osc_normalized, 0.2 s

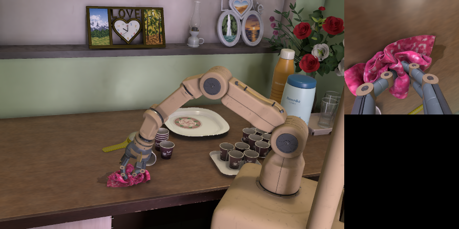R 505 27 19, 34 4 -94, 81 51 31, 0, tips 0 -10 122, 10 3 124, -10 5 124. Camera -39 1007 735, 35 -84 -41, -90 -42 8

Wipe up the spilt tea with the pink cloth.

[0.214, 0.085, 0.001, -0.002, -0.057, -0.001, 1.00, 0.000, 0.000, 0.000, 0.000, 0.000, 0.000, 0.000, 0.000, 0.000]
